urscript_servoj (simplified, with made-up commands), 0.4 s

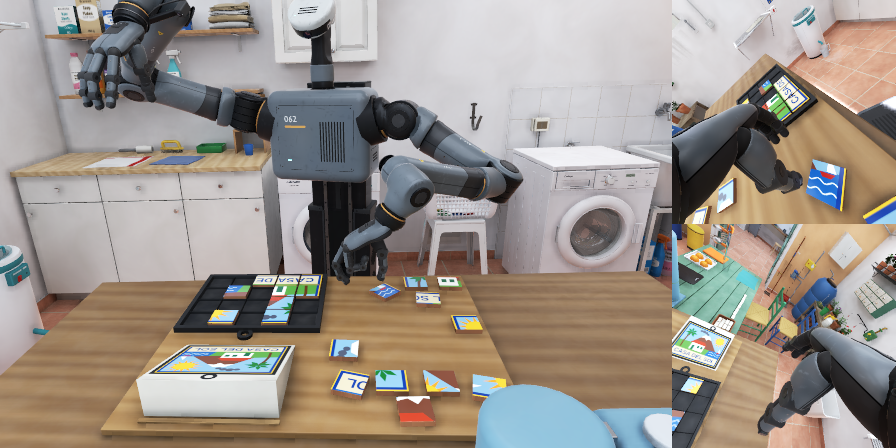R joints 93 79 -52 112 87 -92 55, 562 -200 452, 0 0 -100, 100 0 0, 96, tips 17 -13 122, 29 106 123, 6 107 125, -18 107 121. L joints 3 61 -11 133 83 -76 -34, 416 201 71, -1 4 -100, -20 98 5, 57, tips 17 -10 123, 27 -84 125, 6 -83 125, -13 -40 67. Torso joints 717. Base. Camera 1251 410 497, -90 -29 -34, -29 96 -3
right: servoj([1.6154, 1.3810, -0.9027, 1.9498, 1.5216, -1.6001, 0.9575])
right: rq_move(0)
right: set_thumb([0.017, -0.013, 0.122])
right: set_index([0.029, 0.106, 0.123])
right: set_middle([0.006, 0.107, 0.125])
right: set_ring([-0.018, 0.107, 0.121])
left: servoj([0.0534, 1.0636, -0.1847, 2.3243, 1.4478, -1.3251, -0.5963])
left: rq_move(103)
left: set_thumb([0.017, -0.010, 0.123])
left: set_index([0.027, -0.084, 0.125])
left: set_middle([0.006, -0.083, 0.125])
left: set_ring([-0.013, -0.040, 0.067])
set_torso([0.717])
set_base([0.000, 0.000, 0.0000])

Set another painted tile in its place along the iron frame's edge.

right: servoj([1.6137, 1.3829, -0.9030, 1.9513, 1.5210, -1.5988, 0.9568])
right: set_index([0.029, 0.106, 0.124])
left: servoj([-0.1895, 1.1081, 0.1228, 2.2018, 1.6782, -1.3931, -0.9373])
left: set_index([0.026, -0.084, 0.125])
left: set_middle([0.006, -0.084, 0.125])
left: set_ring([-0.013, -0.040, 0.066])
set_base([0.000, 0.000, -0.0006])
